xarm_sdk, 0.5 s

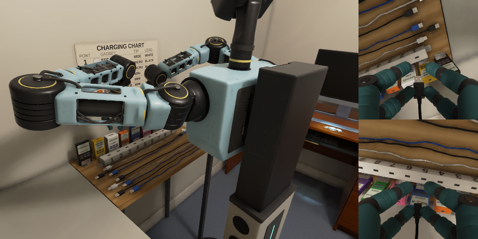R 432 60 162, 28 -7 -96, -27 95 -14, 13, tips 19 -14 131, 19 15 131, -19 10 130, -19 -13 131. L 382 250 212, 25 7 -97, 23 96 13, 17, tips 19 17 131, 19 -16 131, -19 -12 130, -19 15 131. Base. Camera -322 557 579, 68 -60 -42, -65 -76 5
right.set_servo_cartesian([431.9, 59.6, 161.6, -171.5, 14.4, -162.2])
right.set_gripper_position(100)
right.move_thumb(18.6, -14.4, 131.2)
right.move_index(18.6, 14.9, 131.1)
right.move_middle(-18.6, 10.3, 130.0)
right.move_ring(-18.6, -13.1, 130.6)
left.set_servo_cartesian([381.8, 250.4, 212.4, 172.1, 12.7, 164.7])
left.set_gripper_position(126)
left.move_thumb(18.6, 16.6, 131.1)
left.move_index(18.6, -16.2, 131.3)
left.move_middle(-18.6, -12.0, 130.1)
left.move_ring(-18.6, 15.1, 131.1)
base.move(0.0, 0.0, 0.0)

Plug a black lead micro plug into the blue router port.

right.set_servo_cartesian([509.6, 75.0, 128.6, -177.7, 22.4, -171.1])
right.move_thumb(18.6, -15.3, 131.3)
right.move_index(18.6, 14.3, 131.2)
right.move_middle(-17.6, -0.6, 125.5)
right.move_ring(-22.6, -2.5, 126.2)
left.set_servo_cartesian([407.0, 238.7, 249.5, 178.5, 22.2, 184.2])
left.set_gripper_position(127)
left.move_thumb(18.6, 15.9, 131.2)
left.move_index(18.6, -16.5, 131.4)
left.move_middle(-18.6, 0.2, 124.5)
left.move_ring(-18.6, 2.0, 125.9)
base.move(0.0, -0.1, 0.0)
